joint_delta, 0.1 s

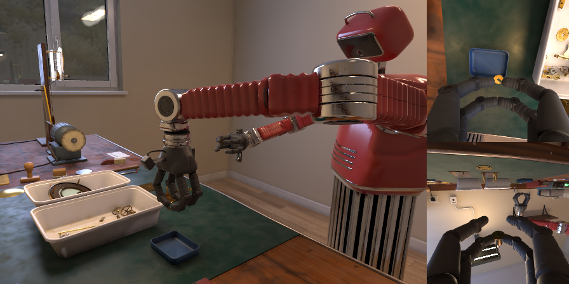R joints 48 61 -66 116 11 10 -37, 522 -94 142, 50 86 0, -86 50 0, 31, tips 18 -23 147, 18 23 146, -18 14 144, -18 -12 144. L joints 105 49 -109 77 -79 82 -12, 589 376 92, 0 -1 -100, 79 -61 1, 10, tips 18 14 131, 18 -13 131, -18 -6 130, -18 6 130. Torso joints 452. Camera 440 992 375, 11 -97 -20, -99 -11 2

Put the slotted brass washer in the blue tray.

R499500500500500500500499t500500500i500500500m500488494r500512495 L478522496487485486430490t500496498i500506497m500503498r500497498
